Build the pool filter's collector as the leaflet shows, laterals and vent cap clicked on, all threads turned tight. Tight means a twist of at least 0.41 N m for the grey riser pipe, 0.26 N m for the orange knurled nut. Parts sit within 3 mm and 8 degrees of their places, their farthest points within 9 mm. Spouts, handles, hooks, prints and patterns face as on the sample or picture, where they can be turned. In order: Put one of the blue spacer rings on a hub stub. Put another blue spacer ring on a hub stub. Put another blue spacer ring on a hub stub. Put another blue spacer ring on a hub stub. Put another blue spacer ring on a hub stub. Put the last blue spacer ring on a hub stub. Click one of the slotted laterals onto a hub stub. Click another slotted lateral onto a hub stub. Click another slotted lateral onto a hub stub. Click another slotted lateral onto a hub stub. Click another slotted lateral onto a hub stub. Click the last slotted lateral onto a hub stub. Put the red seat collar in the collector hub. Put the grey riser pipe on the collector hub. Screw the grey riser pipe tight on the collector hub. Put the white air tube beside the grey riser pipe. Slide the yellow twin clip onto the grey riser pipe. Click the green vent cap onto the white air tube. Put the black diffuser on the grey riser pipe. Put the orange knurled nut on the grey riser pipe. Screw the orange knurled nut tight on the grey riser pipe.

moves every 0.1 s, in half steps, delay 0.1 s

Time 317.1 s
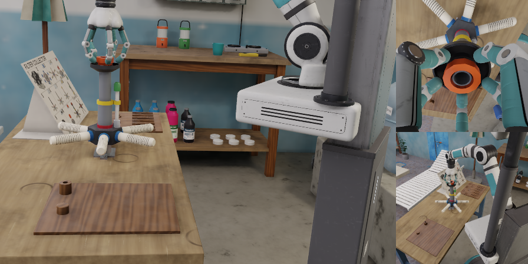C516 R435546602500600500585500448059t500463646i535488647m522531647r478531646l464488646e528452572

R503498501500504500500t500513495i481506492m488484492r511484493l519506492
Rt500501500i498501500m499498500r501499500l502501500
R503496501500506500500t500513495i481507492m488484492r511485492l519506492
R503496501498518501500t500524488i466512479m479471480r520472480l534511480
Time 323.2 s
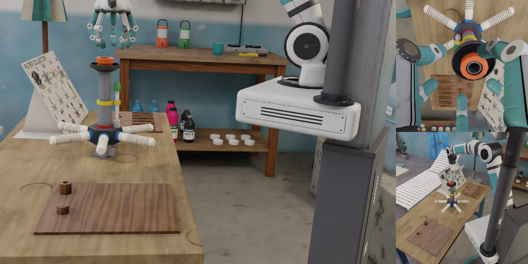C516 R444533599500600500430500572076t500454647i544486647m527537646r473537646l456486647e536447570

R581480472
R562484480
R544488485
R526494493
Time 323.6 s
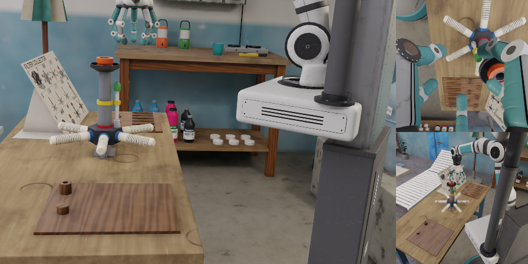C516 R459530593500600501430499572076t500454647i544486647m527537646r473537646l456486647e552439564

R511496499
hold
hold
hold
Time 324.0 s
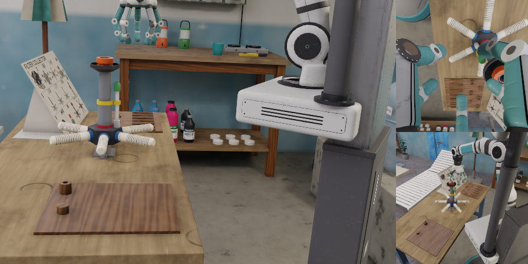C516 R461529593500600500430500572076t500454647i544486647m527537646r473537646l456486647e554439564

hold
hold
hold
hold
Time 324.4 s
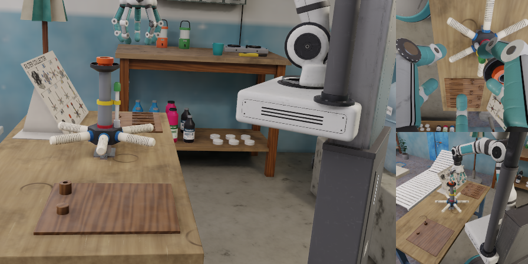C516 R461529593500600500430500572076t500454647i544486647m527537646r473537646l456486647e554439564

hold
hold
hold
hold
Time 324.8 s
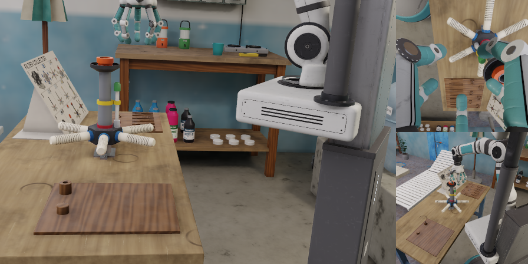C516 R461529593500600500430500572076t500454647i544486647m527537646r473537646l456486647e554439564

done
